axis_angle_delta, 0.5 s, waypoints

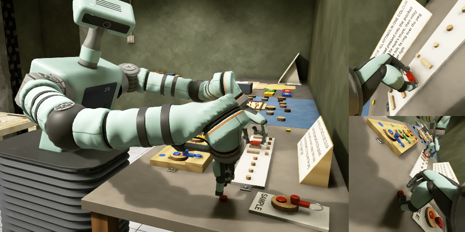R 665 -278 823, 0 0 -100, 2 100 0, 15, tips 14 20 91, 14 58 92, 5 36 62. L 690 68 831, 4 10 -99, -100 6 -3, 19, tips 13 -17 104, 12 -61 106, 5 -37 59. Base. Camera 776 -846 1118, -36 91 -23, 93 37 1

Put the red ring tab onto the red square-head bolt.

right position: 0.0 0.0 0.0; gripper: 1.5; thumb: 0.0 0.0 0.0; index: 0.0 0.0 0.0; middle: 0.0 0.0 0.0
left position: 0.1 0.2 -0.1; rotation: -0.98 0.09 -0.19 4.7; gripper: 0.4; thumb: 0.0 -0.5 -0.1; index: 0.0 0.5 -0.1; middle: 0.0 0.0 0.0
base: 0.0 0.0 0.0
